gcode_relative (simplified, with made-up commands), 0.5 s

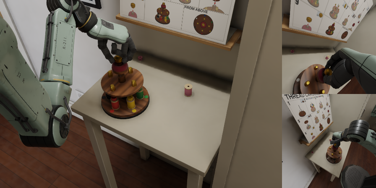R 476 204 210, 1 1 -100, 83 -56 0, 22, tips 19 36 148, 30 76 150, 8 77 149, -13 52 67. Camera 41 -454 800, 44 56 -70, 74 -67 -8

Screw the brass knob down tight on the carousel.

G91 G1 X-0.5 Y-0.5 Z-0.7 A-0.3 B0.0 C16.3 S26.4
M100 (thumb) -1.3 -7.1 1.1
M100 (index) 0.3 4.5 1.1
M100 (middle) 0.0 5.2 1.5
